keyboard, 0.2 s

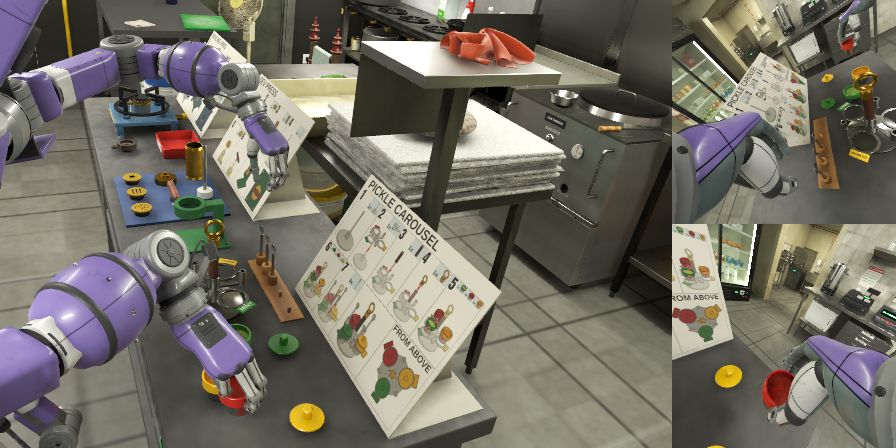R -76 626 605, 17 98 13, 73 -4 -68, 52, tips 15 14 124, 24 80 125, 6 81 126, -10 42 56. L -98 546 1128, 0 100 0, -77 1 64, 33, tips 15 -23 124, 24 -71 125, 6 -70 125, -10 -40 66. Base. Camera 748, 5 49 87, 99 -11 0

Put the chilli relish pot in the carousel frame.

R> a4 r15 s1 e6 x15
